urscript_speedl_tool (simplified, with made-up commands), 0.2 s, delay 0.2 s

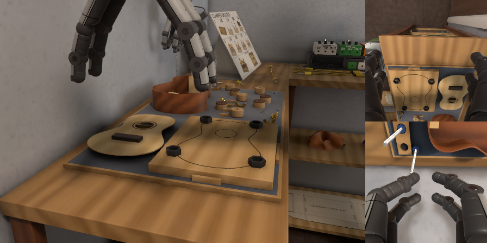R -37 130 1094, -24 97 6, -25 -1 -97, 17, tips 18 -17 146, 18 17 147, -18 16 146, -18 -16 146. L -46 72 363, 0 100 0, -96 0 29, 126, tips 18 74 147, 18 -74 147, -18 -74 147, -18 74 147. Base. Camera 293, 0 34 94, 100 0 0

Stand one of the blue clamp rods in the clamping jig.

right: speedl(in_tool([0.000, -0.013, 0.005, 0.00, 0.00, 0.00]), a=5)
right: rq_move(220)
right: set_thumb([0.000, 0.000, 0.000])
right: set_index([0.000, 0.000, 0.000])
right: set_middle([0.000, 0.000, 0.000])
right: set_ring([0.000, 0.000, 0.000])
left: speedl(in_tool([0.000, 0.000, 0.000, 0.00, 0.00, 0.00]), a=5)
left: rq_move(0)
left: set_thumb([0.000, 0.000, 0.000])
left: set_index([0.000, 0.000, 0.000])
left: set_middle([0.000, 0.000, 0.000])
left: set_ring([0.000, 0.000, 0.000])
set_base([0.000, 0.000, 0.00])
